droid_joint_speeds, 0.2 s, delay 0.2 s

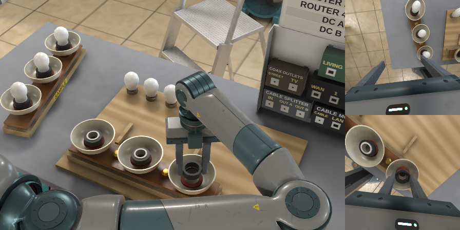R joints 97 68 -87 129 -82 96 -147, 450 -344 982, -1 0 -100, 48 -88 -1, 49. L joints -28 135 37 90 129 -90 25, 564 409 1205, 0 0 -100, 0 -100 0, 128. Torso joints 664. Base. Camera -264 -633 1917, 65 31 -70, 43 -90 -1

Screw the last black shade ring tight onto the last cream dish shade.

[-0.05, 0.00, -0.02, 0.01, -0.06, -0.04, 0.01, 0.73, 0.00, 0.00, 0.00, 0.00, 0.00, 0.00, 0.00, 0.00, 0.000, 0.000, 0.000, 0.00]
